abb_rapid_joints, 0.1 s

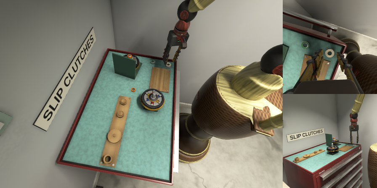R joints 11 -2 40 110 0 32 49, 444 -83 50, 0 -1 -100, -86 -50 0, 46. Torso joints 310. Camera 452 542 609, 11 -51 -85, -94 -33 8
MoveAbsJ [11.3,-2.4,39.8,110.1,-0.4,32.0,48.7], vmax, fine, tool0;
g_MoveTo 46.2;
Set_torso [310.0];

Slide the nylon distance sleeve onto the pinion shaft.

MoveAbsJ [11.4,-2.0,40.2,110.0,-0.4,31.3,48.7], vmax, fine, tool0;
